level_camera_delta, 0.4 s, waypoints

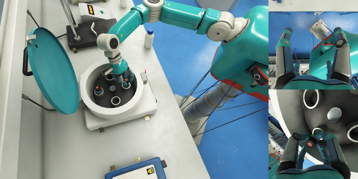R -17 616 343, 32 89 -32, 4 32 95, 23, tips 0 -17 123, 16 0 122, 0 20 123, -21 0 123. L 487 270 160, 0 100 0, -87 0 49, 126, tips 0 73 123, 73 0 123, 0 -73 123, -73 0 123. Camera 791, 4 90 43, 100 -4 0

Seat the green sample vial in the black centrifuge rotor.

R501512501500500500485t499516492i479501487m497476487r525501486 L500500500
